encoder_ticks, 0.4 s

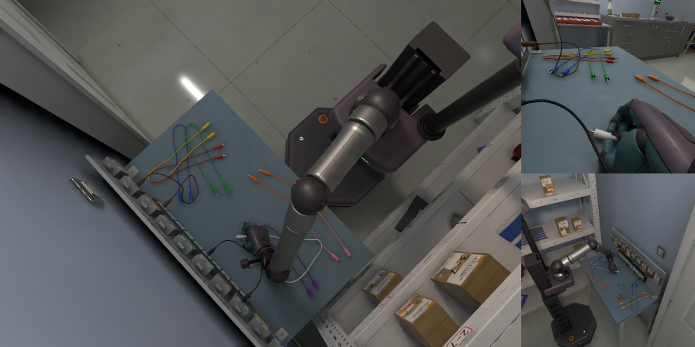R joints -8 79 16 62 119 -77 11, 622 -5 -3, 38 -34 -86, -66 -75 0, 1, tips 17 35 105, 19 57 107, 7 44 72, -9 40 65, -21 39 59. Torso joints 745. Base. Camera 570 37 1497, -10 -11 -99, -74 68 0
1961,2947,2229,2752,3402,1169,2174,1,17,35,105,19,57,107,7,44,72,-9,40,65,-21,39,59,745,0,0,2048

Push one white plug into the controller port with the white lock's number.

1989,2924,2265,2761,3436,1153,2104,0,20,54,95,22,39,95,7,44,68,-9,40,61,-20,39,55,745,0,0,2048
